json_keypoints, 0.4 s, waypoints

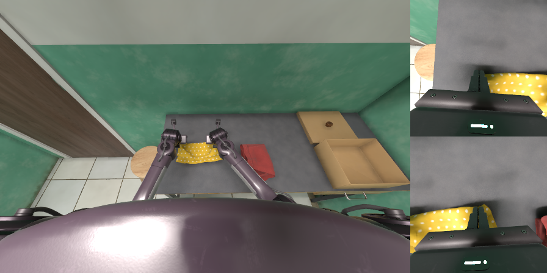R 532 -59 53, 39 0 -92, 0 -100 0, 2. L 532 152 54, 40 0 -92, 1 -100 0, 1. Base. Head 0 58. Camera 123 0 771, 53 0 -85, 0 -100 0
{"right": {"points": [485.1, -58.8, 163.5, 532.4, -48.2, 53.2, 532.4, -70.1, 53.3]}, "left": {"points": [484.1, 152.2, 164.1, 531.7, 141.8, 54.0, 531.6, 162.9, 53.9]}, "base": [0.0, 0.0, 0.000], "head": [0.000, 1.013]}

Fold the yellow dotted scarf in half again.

{"right": {"points": [532.9, -58.3, 151.3, 553.3, -48.7, 33.0, 553.4, -68.7, 33.1]}, "left": {"points": [531.8, 152.7, 152.3, 552.8, 142.7, 34.1, 552.6, 162.7, 34.1]}, "base": [0.0, 0.1, 0.000]}
